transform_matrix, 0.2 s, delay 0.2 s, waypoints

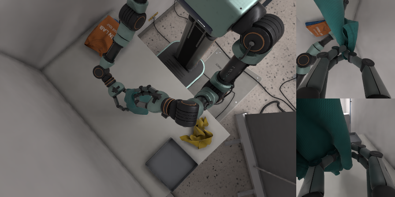R 539 59 208, 5 97 -24, 100 -6 0, 22, tips 0 -20 146, 12 19 146, -12 19 147. L 481 76 512, 30 -72 -62, 94 11 33, 0, tips 0 3 145, 12 -6 148, -12 -7 145. Base. Camera 518 179 1322, -7 -8 -99, -74 67 0
right matrix: 0.018 0.998 0.055 0.539 0.238 -0.057 0.970 0.059 0.971 -0.004 -0.239 0.208; gripper: 0.022; thumb: 0.000 -0.020 0.146; index: 0.012 0.019 0.146; middle: -0.012 0.019 0.147
left matrix: 0.174 0.937 0.302 0.481 0.681 0.107 -0.725 0.076 -0.712 0.332 -0.619 0.512; gripper: 0.000; thumb: 0.000 0.003 0.145; index: 0.012 -0.006 0.148; middle: -0.012 -0.007 0.145
base: 0.000 0.000 0.000

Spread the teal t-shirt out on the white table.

right matrix: 0.017 0.998 0.055 0.540 0.238 -0.057 0.970 0.059 0.971 -0.004 -0.238 0.209; gripper: 0.008; thumb: 0.000 -0.012 0.146; index: 0.012 0.012 0.147; middle: -0.012 0.012 0.147
left matrix: 0.168 0.938 0.304 0.481 0.680 0.113 -0.724 0.076 -0.713 0.329 -0.619 0.512; thumb: 0.000 -0.024 0.126; index: 0.012 0.020 0.133; middle: -0.012 0.012 0.135
base: 0.001 0.000 0.000
